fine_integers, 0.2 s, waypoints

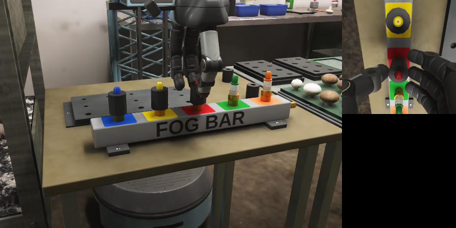R 821 -84 109, 1 0 -100, -100 -1 -1, 29, tips 0 -28 176, 30 21 177, 0 24 178, -30 23 177. Camera 1384 -299 293, -89 25 -39, 27 96 0
82062,-8411,10906,-22240,22100,-162,2916,0,-2807,17585,3034,2149,17747,0,2439,17827,-3034,2271,17721

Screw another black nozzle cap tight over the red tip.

82026,-8328,10879,-18630,25173,-71,1174,0,-444,16681,3034,1280,17480,0,1291,17424,-3034,1402,17419
